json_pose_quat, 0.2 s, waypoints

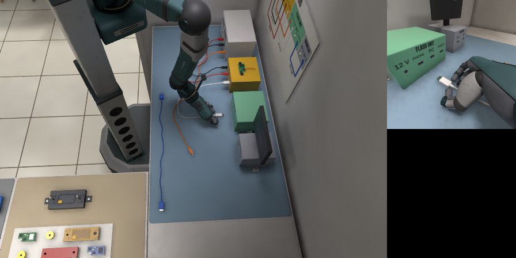R 263 -395 -3, 57 -16 -81, -27 -96 0, 12, tips 18 28 106, 18 66 107, 6 44 74. Base. Camera -171 -873 1076, 26 39 -88, 85 -53 1
{"arm": {"position": [0.263, -0.395, -0.003], "rotation": [0.040, 0.941, -0.130, 0.308], "gripper": 0.012, "thumb": [0.018, 0.028, 0.106], "index": [0.018, 0.066, 0.107], "middle": [0.006, 0.044, 0.074]}, "base": [0.000, 0.000, 0.000]}

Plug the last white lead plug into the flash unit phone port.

{"arm": {"position": [0.263, -0.395, -0.004], "rotation": [0.040, 0.941, -0.130, 0.309], "gripper": 0.006, "thumb": [0.018, 0.032, 0.107], "index": [0.018, 0.062, 0.108]}}
